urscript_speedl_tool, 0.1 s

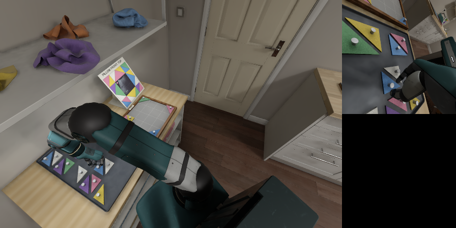R -393 716 260, -20 95 -25, 96 24 12, 11, tips 15 28 124, 15 65 125, 6 43 74. Base. Camera 769, 0 76 65, 100 0 0

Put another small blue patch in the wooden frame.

speedl(in_tool([0.005, 0.006, 0.025, 0.00, 0.00, 0.00]), a=5)
rq_move(226)
set_thumb([0.000, 0.000, 0.000])
set_index([0.000, 0.000, 0.000])
set_middle([0.000, 0.000, 0.000])
set_base([0.000, 0.000, 0.00])
